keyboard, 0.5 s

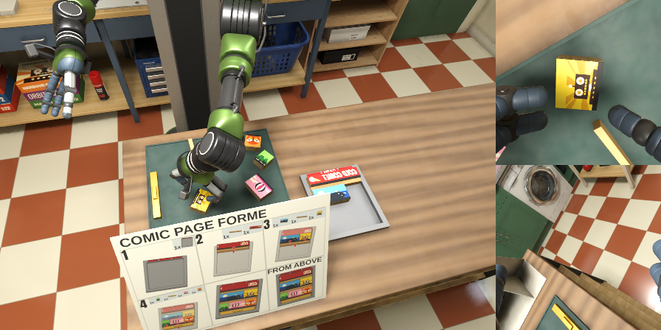R -420 537 504, -20 56 -81, -68 51 52, 126, tips 0 -75 146, 12 74 147, -12 74 147. L -98 724 397, 0 100 0, -93 0 36, 48, tips 0 33 129, 12 -32 131, -12 -32 131. Base. Camera 794, 3 83 56, 100 -4 0

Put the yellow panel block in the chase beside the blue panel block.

L> d1 f31 q1 j1 x1
